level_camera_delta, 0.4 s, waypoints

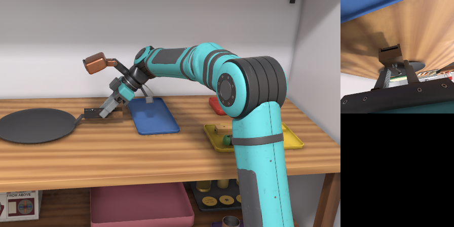R -188 586 1273, -66 74 -13, 19 0 -98, 33. Camera 636, 2 42 91, 100 -6 0

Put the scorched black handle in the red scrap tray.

R500478499500500500467
